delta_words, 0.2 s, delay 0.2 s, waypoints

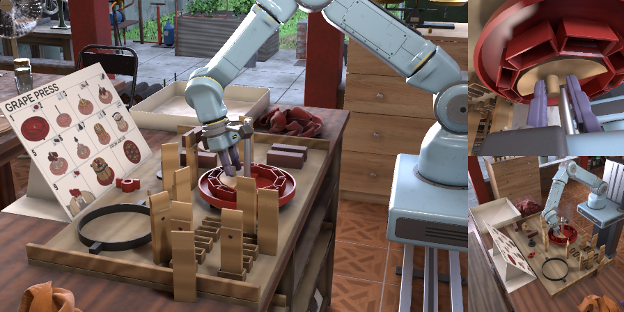R -11 533 1235, 28 94 -18, 54 0 84, 24. Base. Camera 621, 0 37 93, 100 0 0

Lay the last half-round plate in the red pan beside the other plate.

R left 1 up 4 near 1 cw 1 close 1 B500499500
